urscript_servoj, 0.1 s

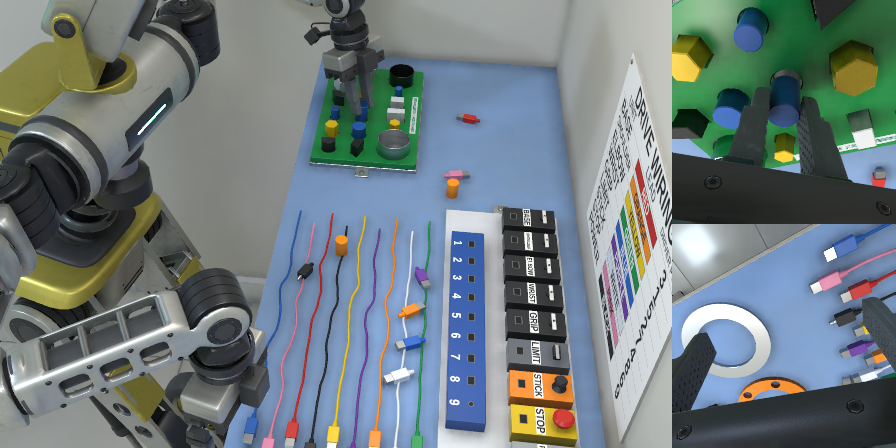R joints 101 72 -91 115 -83 97 -136, 381 -315 982, 0 0 -100, 0 100 0, 110. L joints 91 116 -97 127 90 -72 -14, 266 443 902, 22 -10 -97, 41 91 0, 22. Torso joints 378. Base. Camera 680 -759 1800, -26 68 -69, 93 36 0
servoj([1.7643, 1.2512, -1.5917, 2.0074, -1.4463, 1.6924, -2.3792]) # right
rq_move(0) # right
servoj([1.5897, 2.0331, -1.6865, 2.2151, 1.5665, -1.2625, -0.2441]) # left
rq_move(205) # left
set_torso([0.378])
set_base([0.000, 0.000, 0.0000])

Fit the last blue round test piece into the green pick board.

servoj([1.7640, 1.2469, -1.5922, 2.0046, -1.4464, 1.6929, -2.3778]) # right
servoj([1.5731, 2.0251, -1.7237, 2.2061, 1.5426, -1.2158, -0.2451]) # left
rq_move(254) # left
set_base([0.000, 0.000, 0.0004])
